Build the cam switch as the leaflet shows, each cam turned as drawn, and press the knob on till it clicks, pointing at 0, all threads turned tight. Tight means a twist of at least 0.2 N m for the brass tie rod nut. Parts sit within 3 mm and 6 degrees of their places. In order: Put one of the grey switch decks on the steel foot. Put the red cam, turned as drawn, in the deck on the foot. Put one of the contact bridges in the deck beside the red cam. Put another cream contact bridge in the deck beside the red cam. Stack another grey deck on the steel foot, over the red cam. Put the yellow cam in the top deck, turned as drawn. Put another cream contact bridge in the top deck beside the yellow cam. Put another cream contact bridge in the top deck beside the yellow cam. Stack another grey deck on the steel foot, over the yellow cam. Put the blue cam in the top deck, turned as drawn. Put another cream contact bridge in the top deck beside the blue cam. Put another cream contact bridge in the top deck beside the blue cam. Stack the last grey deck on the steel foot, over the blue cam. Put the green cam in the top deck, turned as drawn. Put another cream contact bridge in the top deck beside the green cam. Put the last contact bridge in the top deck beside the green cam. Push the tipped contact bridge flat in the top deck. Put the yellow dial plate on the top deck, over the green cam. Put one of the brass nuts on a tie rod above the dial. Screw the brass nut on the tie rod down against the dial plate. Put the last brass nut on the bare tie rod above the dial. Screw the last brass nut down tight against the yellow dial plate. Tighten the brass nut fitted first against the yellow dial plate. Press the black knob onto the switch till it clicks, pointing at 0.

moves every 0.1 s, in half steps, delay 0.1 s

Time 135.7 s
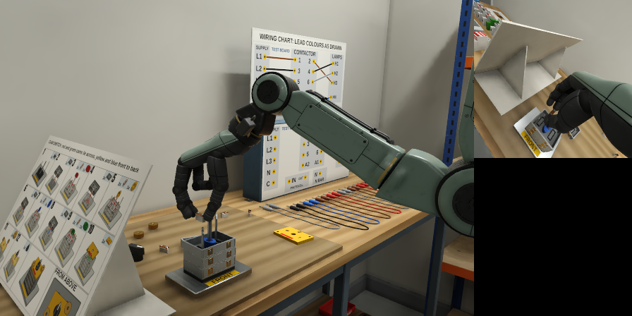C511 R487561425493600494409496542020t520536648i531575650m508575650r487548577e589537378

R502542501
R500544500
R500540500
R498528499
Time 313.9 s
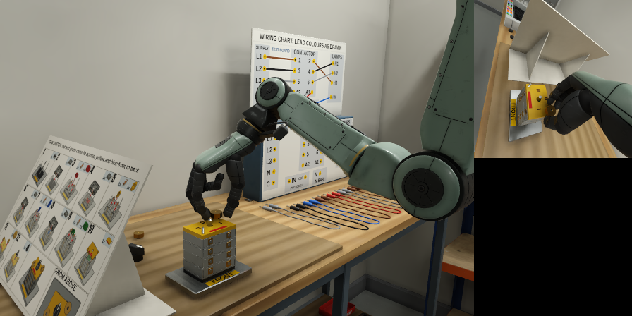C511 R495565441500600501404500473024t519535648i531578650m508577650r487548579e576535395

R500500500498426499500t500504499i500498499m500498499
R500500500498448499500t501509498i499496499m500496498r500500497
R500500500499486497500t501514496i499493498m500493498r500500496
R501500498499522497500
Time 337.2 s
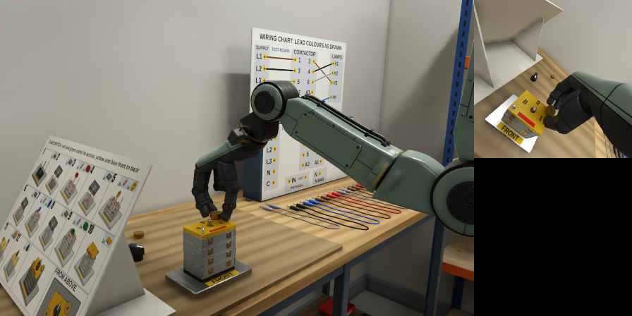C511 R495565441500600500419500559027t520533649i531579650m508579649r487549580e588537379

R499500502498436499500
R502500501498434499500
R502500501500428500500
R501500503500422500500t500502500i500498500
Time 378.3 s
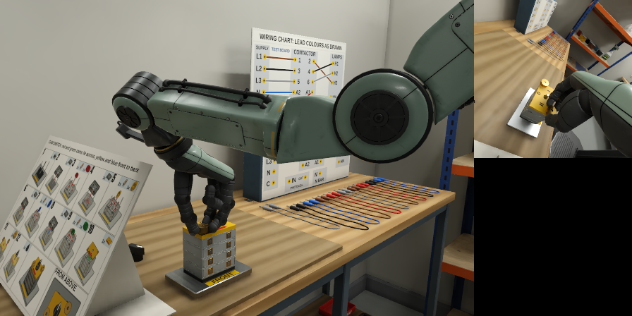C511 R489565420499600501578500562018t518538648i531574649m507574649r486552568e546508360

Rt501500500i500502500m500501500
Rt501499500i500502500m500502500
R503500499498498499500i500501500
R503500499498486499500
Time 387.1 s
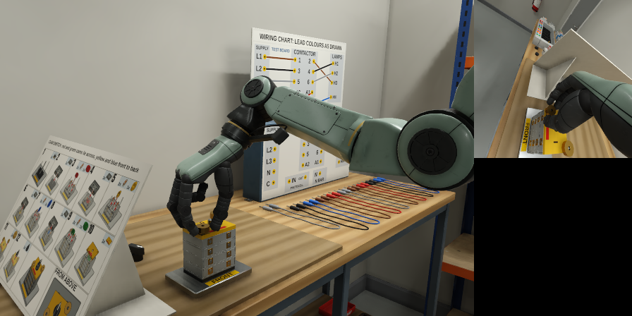C511 R490565421499600501410500456025t520535649i531578650m508579650r487548580e573520373

R499500502498426499500t500503499i500499500m500499500
R500498500499432497500t500507498i499497499m500499499r500500498
R500498500499448497500t501512496i499495498m500497498r500500496
R500498500500486500500t501514496i499494498m500494498
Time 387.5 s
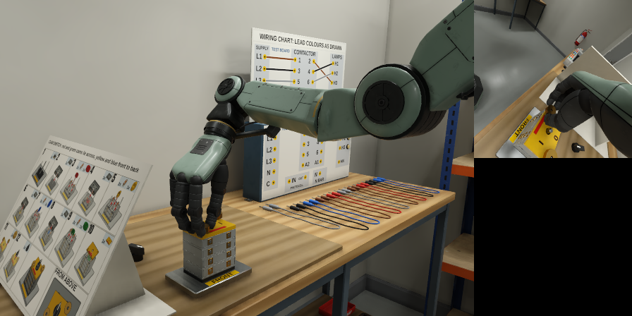C511 R489565421500600500445500416019t520538648i531576650m508576649r487549579e561506385

R501496498500524500500i499494498m500494498r500500496
R501498498500550500500t499510497m500495498r500500497
R501498498500564500500t500508498i499496499m500497499r500500497
R501498498500574500500t501510498i499495499m500496499r500501497
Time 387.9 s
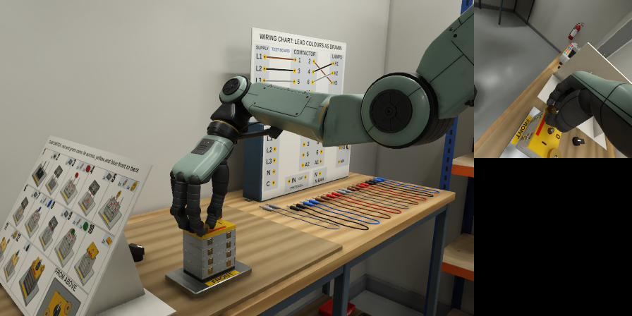C511 R490565421500600500429500430016t519540648i531575649m508575649r487549574e563509383

R500498500502580501500t502512497m500495498r500501497
R500498500502580501500t502513496i499494498m500494498r500501497
R498500499501578503500r500501497
R498500499501574503500t502512496r500501497
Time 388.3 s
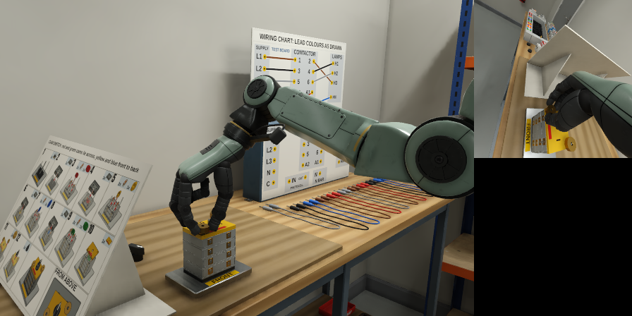C511 R490565420500600500401500489016t519539648i531574649m508574649r486550570e576524367

R498498499500572500500
R498498499500570500500
R498498499502568501500
R500498500502566501500
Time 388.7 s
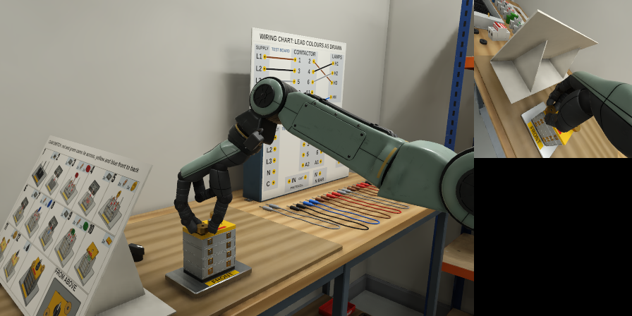C511 R490565420500600500406500535016t519539648i531574649m508574649r486551568e581529358

R499498502500566500500
R497500501501566498500
R497498501501564498500
R499498502500564500500
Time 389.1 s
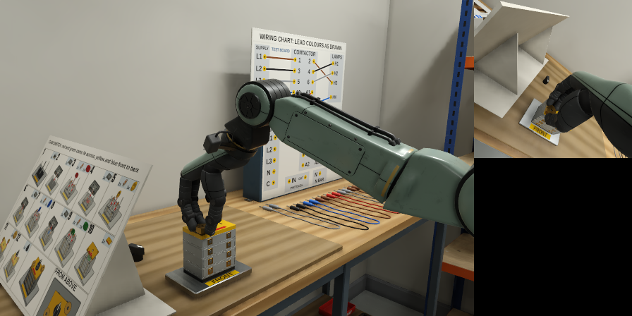C511 R490565420500600500439500580016t519539648i531574649m508574649r486551568e580530351

R499498502500568500500
R499498502501570498500
R499498502501572498500
R499500502501576498500t503514496i499496499r500501500
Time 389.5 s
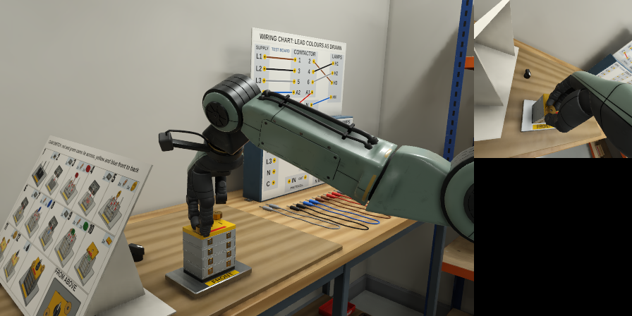C511 R489565420499600500487499599016t519539648i531574649m508574649r486551568e572528350

R499498502499580497500
R499498502499582497500
R498500504499582497500
R499498502498578499500
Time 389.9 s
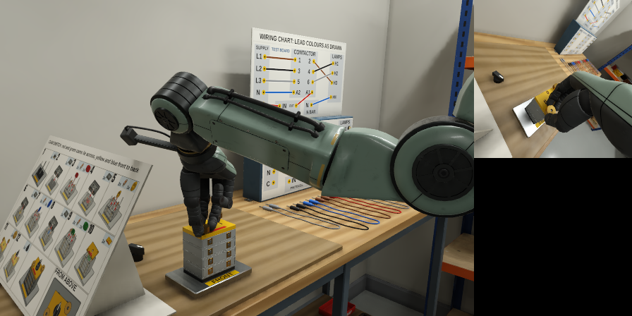C511 R489565420499600501546499589016t519539648i531574649m508574649r486551568e557518354

R501498503498572499500t503511497m500497498
R501498503499554497500t501504499i500499499m500498499
R501498503499534497500t500499500i500501500m500500501
R504498502498518499500m500501500
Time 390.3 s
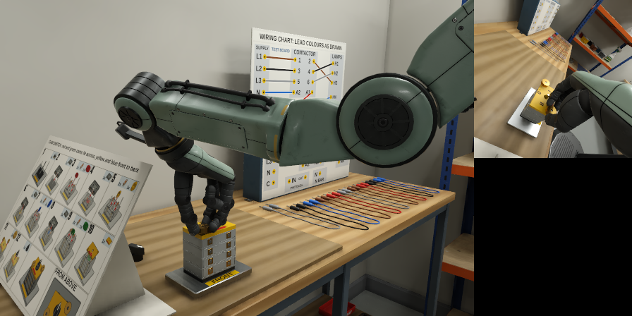C511 R489565420500600502576499564017t518538648i531574649m508575649r486551568e547510359

R502498501t501499500i500501500
Ri500502500m500501499
Rt501499500i500503500m500502500
Ri500501500
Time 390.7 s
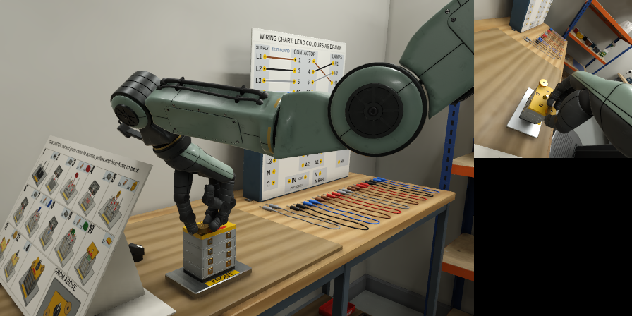C511 R489565420500600501580500560021t519536648i531576649m508576649r486551568e545507361

Rm500501500
R503500499498494499500
R503500499498480499500
R500500500500460500500
R500500500500440500500
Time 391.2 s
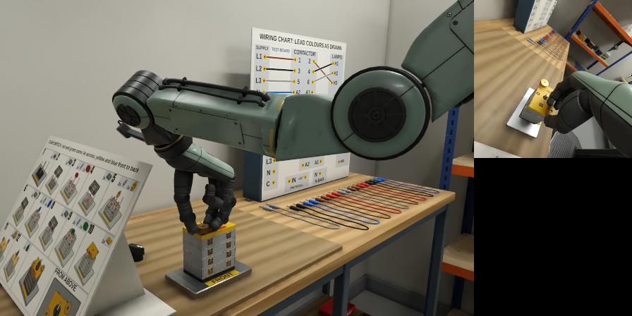C511 R489565420500600500573500569023t519535649i531576649m508577649r486551568e549511358

R503500499500426500500t500499500r500499501
R503502499500418500500i500501501r500498504
R503502499502418501500
R503500499502422501500i500501500
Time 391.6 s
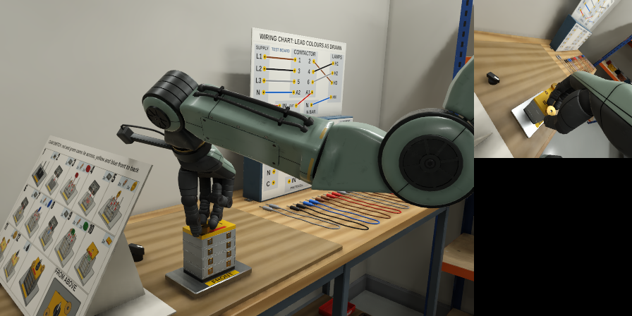C511 R489565420501600500532500595024t519534649i531577649m508577649r487550569e560521354

R502500501499424502500m500501501r500499505
R500500500499426502500i500501500r500499506
R500500500499430502500t500499500r500499506
R502502501499434502500r500500504
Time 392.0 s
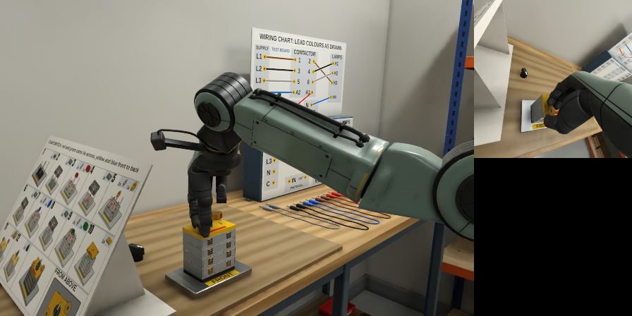C511 R489565420501600500468500595025t519534648i531578650m508578650r487548576e576529350

R502502501499434502500
R500500500499434502500
R499500502499436502500r500500501
R501500503499436502500
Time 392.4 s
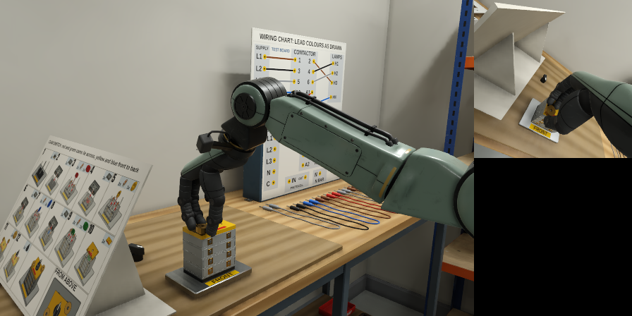C511 R490565420500600501426500568026t519533649i531578650m508578650r487549579e581530353

R502500501500436500500
R500500500498436499500
R499500502497434501500
R501500503497430501500
